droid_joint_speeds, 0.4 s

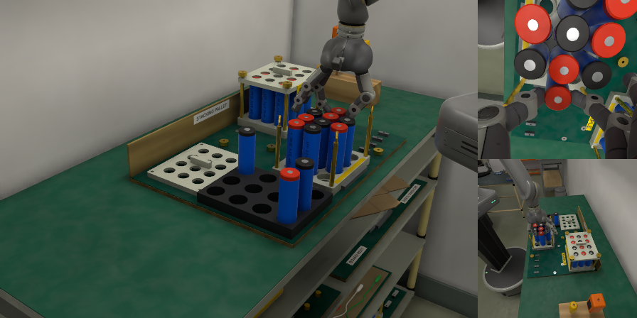R joints -19 31 -17 119 11 35 -55, 531 36 144, 3 2 -100, 84 54 4, 30, tips 0 -27 175, 30 95 176, 0 26 177, -30 99 175. Torso joints 838. Base. Camera -393 843 623, 77 -45 -45, -50 -87 2

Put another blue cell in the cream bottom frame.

[0.00, 0.00, 0.00, 0.00, 0.00, 0.01, 0.00, 0.77, 0.000, -0.077, 0.029, 0.000, 0.000, 0.000, 0.000, 0.109, 0.050, 0.000, 0.000, 0.000, 0.000, 0.000, 0.000, 0.000]
